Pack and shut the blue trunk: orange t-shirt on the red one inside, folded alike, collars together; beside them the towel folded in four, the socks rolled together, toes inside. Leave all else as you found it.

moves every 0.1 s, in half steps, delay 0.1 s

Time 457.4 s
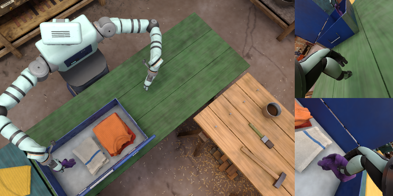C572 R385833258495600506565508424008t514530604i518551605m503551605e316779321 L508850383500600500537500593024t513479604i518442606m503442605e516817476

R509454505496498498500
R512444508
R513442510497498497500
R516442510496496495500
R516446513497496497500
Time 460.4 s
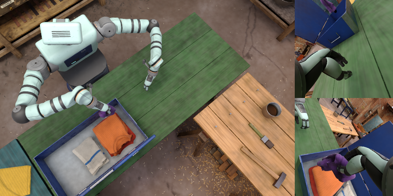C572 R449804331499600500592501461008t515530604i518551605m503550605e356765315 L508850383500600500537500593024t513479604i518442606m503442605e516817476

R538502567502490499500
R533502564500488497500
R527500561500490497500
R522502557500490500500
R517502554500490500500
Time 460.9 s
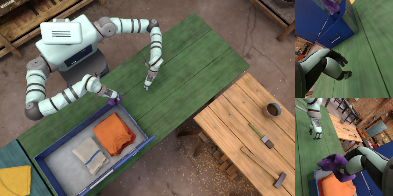C572 R460805349500600500595500470008t515530604i518551605m503550605e371763318 L508850383500600500537500593024t513479604i518442606m503442605e516817476

R511504548500492497500
R506510545500492497500
R500518544500492497500
R498526544502494496500
R495532544500494494500
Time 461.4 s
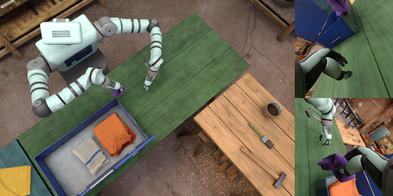C572 R463809362501600500597499478008t515530604i518551605m503550605e380762321 L508850383500600500537500593024t513479604i518442606m503442605e516817476

R493538542499494496500
R492542540500494497500
R491542539500494497500
R488542536500494497500
R487542532499494496500
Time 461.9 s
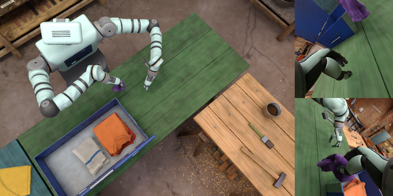C572 R462821373504600499598496483008t515530604i518551605m503550605e386767322 L508850383500600500537500593024t513479604i518442606m503442605e516817476

R486540530
R486536527500496497500
R491520518
hold
hold
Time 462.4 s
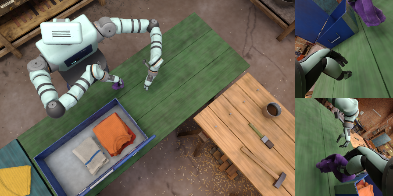C572 R459830380507600499599493486008t515530604i518551605m503550605e391773323 L508850383500600500537500593024t513479604i518442606m503442605e516817476

hold
hold
hold
R496498498
hold
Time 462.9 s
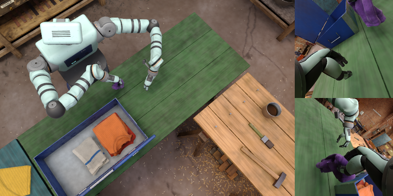C572 R459830380507600499599493486008t515530604i518551605m503550605e391773323 L508850383500600500537500593024t513479604i518442606m503442605e516817476

hold
R497496500
hold
hold
hold
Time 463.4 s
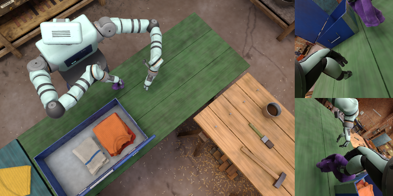C572 R459830379507600499599493486008t515530604i518551605m503550605e391773323 L508850383500600500537500593024t513479604i518442606m503442605e516817476

hold
hold
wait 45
R497512500499500498500
R498526501499500496500
R498532501499500493500
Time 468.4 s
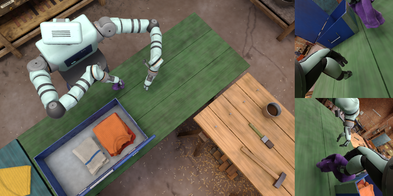C572 R459832379507600499599493486008t515530604i518551605m503550605e391774322 L508850383500600500537500593024t513479604i518442606m503442605e516817476

R498532501498500491500
R500528500499500490500
R502522499498500488500
R504520499497500487500
R507520499498500486500
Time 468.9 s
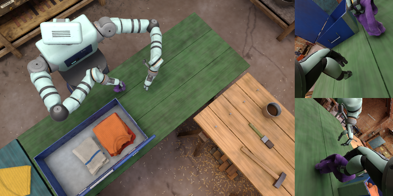C572 R461840379516599497598483487008t515530604i518551605m503550605e392783321 L508850383500600500537500593024t513479604i518442606m503442605e516817476

R512518498499500483500
R514516498497498481500
R514514498497500481500
R513514500497500481500
R510512499497500481500
